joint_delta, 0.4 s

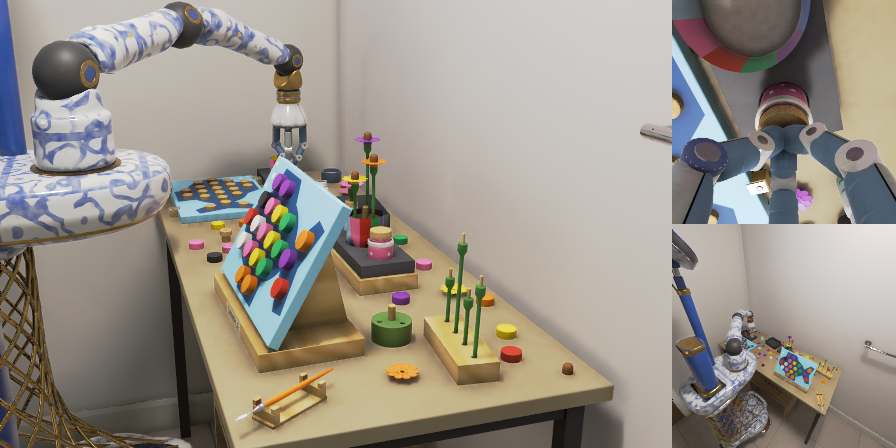R joints -50 74 -31 45 32 68 74, 554 396 86, 0 0 -100, 68 -73 0, 0, tips 0 -6 146, 5 2 146, -5 2 146. Torso joints 571. Base. Camera 106 -1493 535, 27 91 -30, 96 -29 -1

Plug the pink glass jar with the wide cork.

R499494501506497505500538t500526483i468482472m532482471 T499 B500500500
